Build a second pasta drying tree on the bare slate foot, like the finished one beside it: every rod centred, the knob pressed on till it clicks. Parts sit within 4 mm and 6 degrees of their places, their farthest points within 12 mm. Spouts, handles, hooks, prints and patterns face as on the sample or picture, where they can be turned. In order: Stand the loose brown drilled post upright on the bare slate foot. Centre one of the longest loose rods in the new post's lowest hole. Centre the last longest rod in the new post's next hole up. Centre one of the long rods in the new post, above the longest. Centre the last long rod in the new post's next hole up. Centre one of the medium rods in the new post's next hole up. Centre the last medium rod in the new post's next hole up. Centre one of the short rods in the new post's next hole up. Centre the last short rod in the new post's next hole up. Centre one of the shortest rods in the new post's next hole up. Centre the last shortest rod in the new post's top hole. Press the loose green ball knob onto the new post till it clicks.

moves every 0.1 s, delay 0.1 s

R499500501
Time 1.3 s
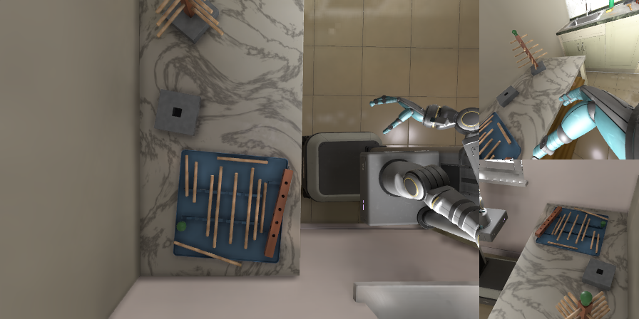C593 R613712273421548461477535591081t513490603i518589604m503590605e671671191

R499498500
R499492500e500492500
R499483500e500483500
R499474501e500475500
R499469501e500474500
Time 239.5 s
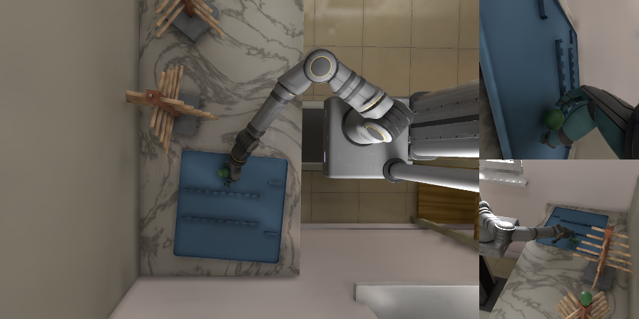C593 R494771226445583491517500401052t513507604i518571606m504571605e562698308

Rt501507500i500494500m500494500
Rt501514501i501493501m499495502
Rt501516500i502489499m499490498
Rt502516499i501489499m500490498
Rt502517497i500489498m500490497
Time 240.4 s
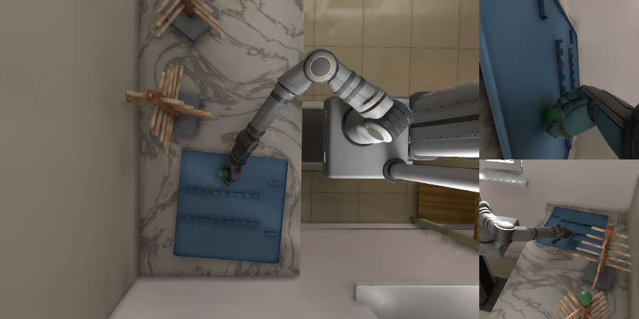C593 R494771226445583491517500401028t514520606i520561605m503560604e562698308

Rt498518496
hold
hold
R500496501
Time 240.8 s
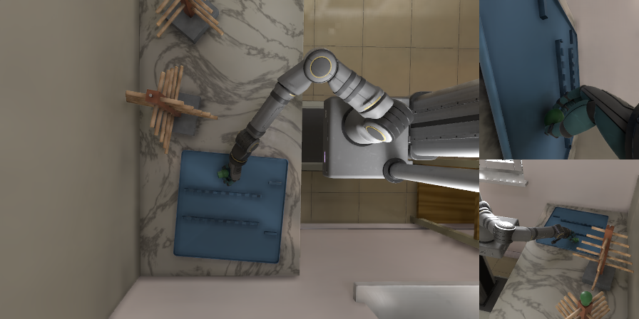C593 R494771226445583491517500401027t511520606i520559605m503560604e562698308

R500491501
R500486500
R500482500
R500478500
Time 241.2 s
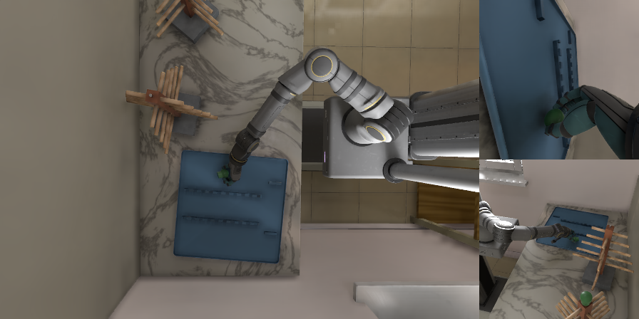C593 R494769226445583491517500401027t511520606i520559605m503560604e562696308

R500477501
R501483500
hold
R500497500
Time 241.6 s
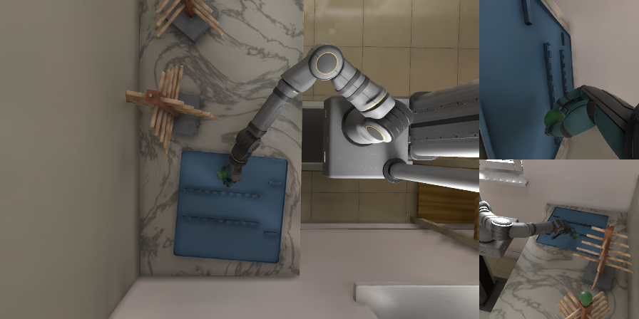C593 R495762226445583491517500401027t511520606i520559605m503560604e563692309

hold
hold
hold
R500489500500503498500e502491499
R500478500501507496500e502479494
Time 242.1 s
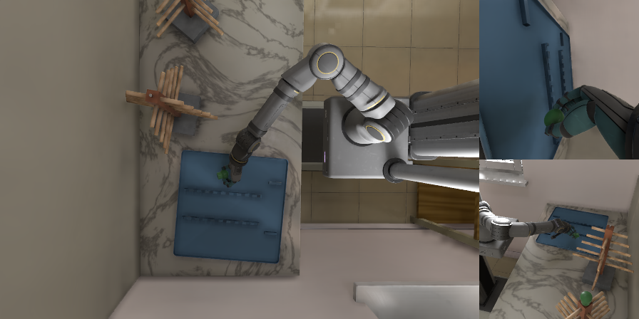C593 R495761226445583491517500401027t511520606i520559605m503560604e563692309

R499471501502512493500e504464488
R497470503502516490500e504460483
R495471504502519489500e505461481
R494471506501520488500
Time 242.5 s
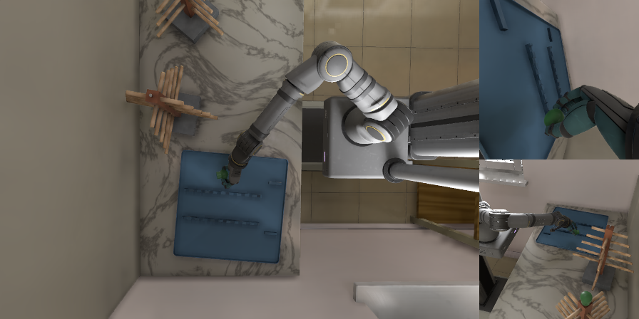C593 R494752227452588500502501400027t511520606i520559605m503560604e564682306

R493471507500521488500
R492472509500521488500
R491472510499520488500
R491473511498520488500
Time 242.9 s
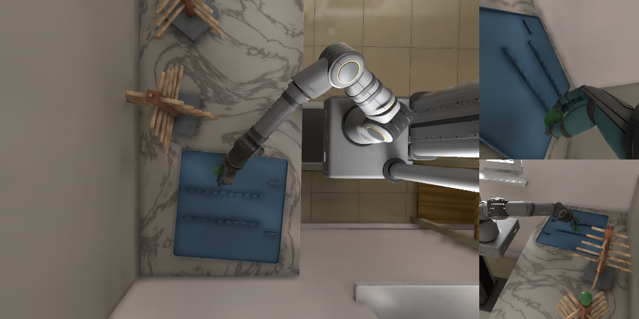C593 R492743229466594511477503403027t511520606i520559605m503560604e567672300

R490473512497520489500
R490474512497520489500
R490474513497520489500
R490474513496520489500
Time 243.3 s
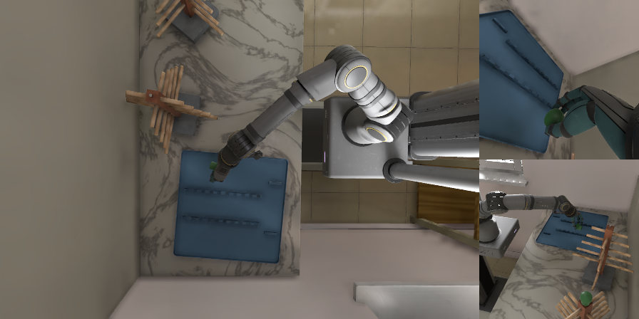C593 R490734233483598514455505411027t511520606i520559605m503560604e568667296

R490475514495520489500
R490475514494520490500
R490475515493520490500
R490475515493520490500
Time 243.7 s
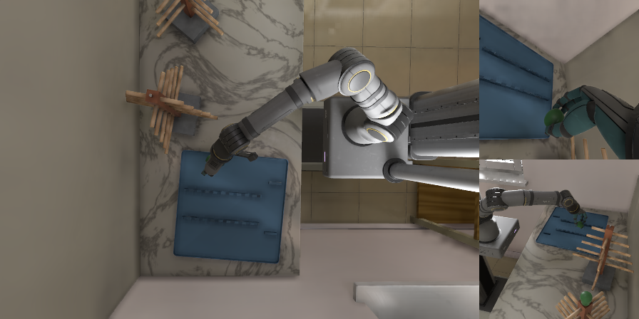C593 R487725238499600510436506424027t511520606i520559605m503560604e569664294

R489476516492520491500
R489476516492520491500
R490476516491520492500
R490476516491520492500
